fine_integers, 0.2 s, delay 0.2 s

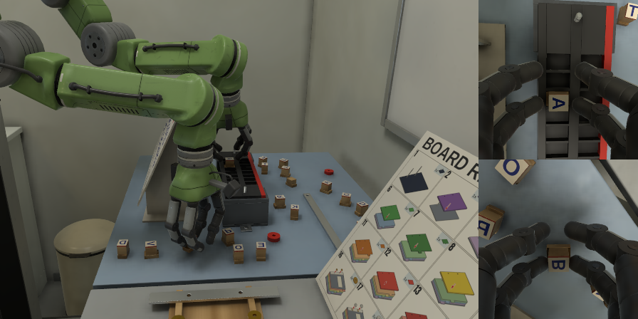R 405 -245 38, 0 0 -100, -66 -76 0, 11, tips 18 -14 146, 18 13 146, -18 17 147, -18 -17 147. L 486 40 104, 6 37 -93, 100 -1 6, 27, tips 18 22 147, 18 -22 146, -18 -22 147, -18 22 147. Base. Camera 405 -883 434, 11 93 -36, 99 -11 2
40483,-24453,3769,-29411,10985,20,1131,1842,-1401,14620,1842,1330,14579,-1842,1706,14713,-1842,-1710,14714,48570,4002,10366,-20434,-20383,-4559,2743,1842,2183,14663,1842,-2160,14624,-1842,-2191,14670,-1842,2190,14657,0,0,0

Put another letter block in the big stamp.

43945,-21662,9969,-26742,16416,-7,1477,1842,-1518,14667,1842,1586,14659,-1842,1554,14689,-1842,-1558,14690,50062,7553,13613,-17839,-23120,-3288,2725,1842,2148,14657,1842,-2171,14619,-1842,-2198,14678,-1842,2108,14580,4,4,0
